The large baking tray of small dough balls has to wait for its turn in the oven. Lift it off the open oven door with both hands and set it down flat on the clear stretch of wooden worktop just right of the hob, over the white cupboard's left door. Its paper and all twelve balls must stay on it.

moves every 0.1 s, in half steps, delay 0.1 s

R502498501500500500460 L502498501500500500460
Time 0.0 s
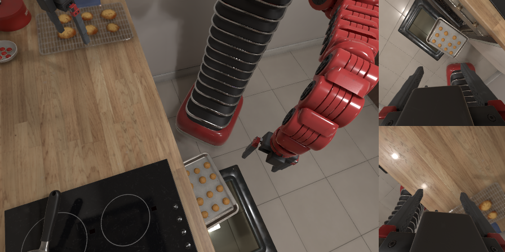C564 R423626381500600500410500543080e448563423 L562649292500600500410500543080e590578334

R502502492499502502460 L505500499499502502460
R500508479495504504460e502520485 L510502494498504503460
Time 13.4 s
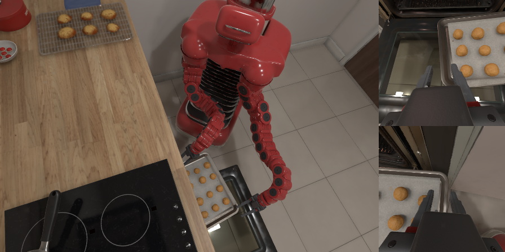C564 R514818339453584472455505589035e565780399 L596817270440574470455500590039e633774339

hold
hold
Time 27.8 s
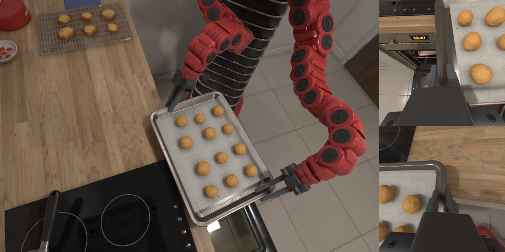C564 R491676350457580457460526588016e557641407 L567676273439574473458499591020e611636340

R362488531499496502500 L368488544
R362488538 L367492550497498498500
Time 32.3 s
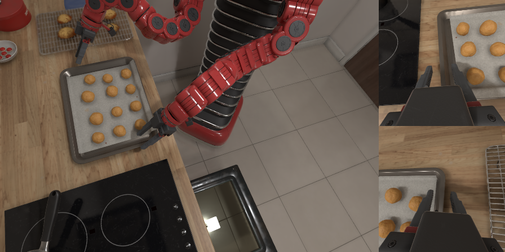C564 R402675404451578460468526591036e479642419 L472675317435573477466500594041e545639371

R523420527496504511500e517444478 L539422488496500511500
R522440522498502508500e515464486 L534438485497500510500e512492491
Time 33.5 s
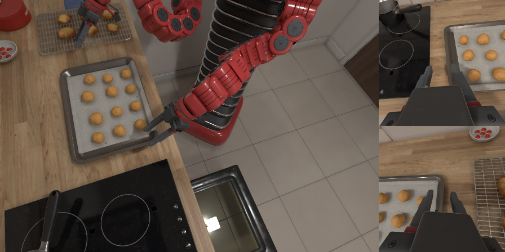C564 R406661409445573460468526591036e482632415 L479661315430567475466500594041e547636372

hold
L503498502
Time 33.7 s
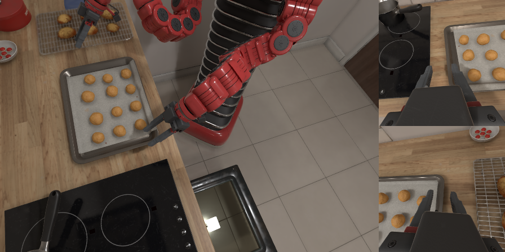C564 R406661409445573460468526591036e482632415 L479661315430567475466500594041e547636372

hold
hold
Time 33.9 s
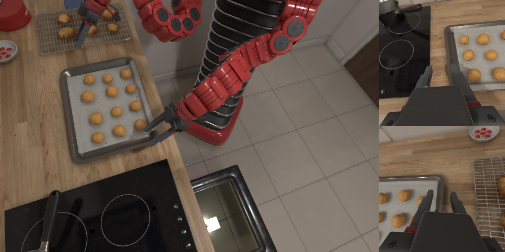C564 R406661409445573460468526591036e482632415 L479661315430567475466500594041e547636372

hold
hold
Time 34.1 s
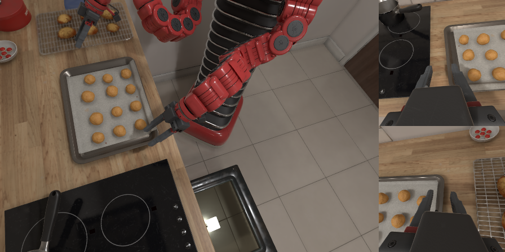C564 R406661409445573460468526591036e482632415 L479661315430567475466500594041e547636372

hold
hold
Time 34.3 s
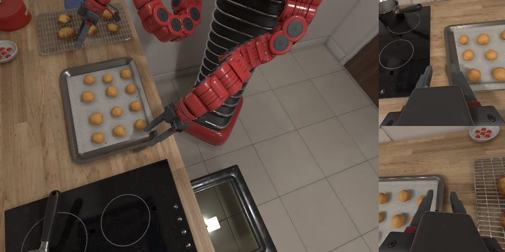C564 R406661409445573460468526591036e482632415 L479661315430567475466500594041e547636372

hold
hold
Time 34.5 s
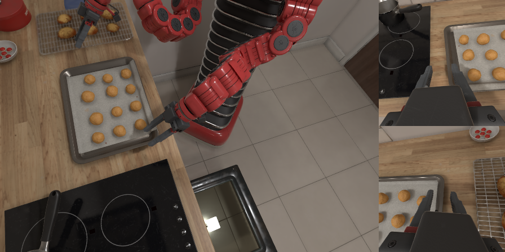C564 R406661409445573460468526591036e482632415 L479661315430567475466500594041e547636372

hold
hold
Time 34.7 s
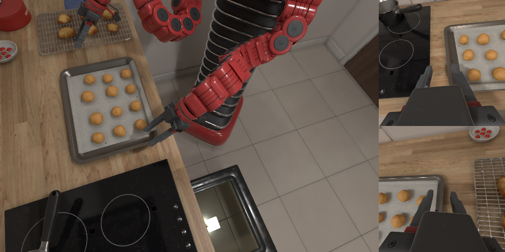C564 R406661409445573460468526591036e482632415 L479661315430567475466500594041e547636372

hold
hold
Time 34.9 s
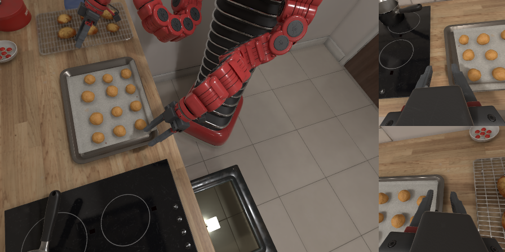C564 R406661409445573460468526591036e482632415 L479661315430567475466500594041e547636372

done
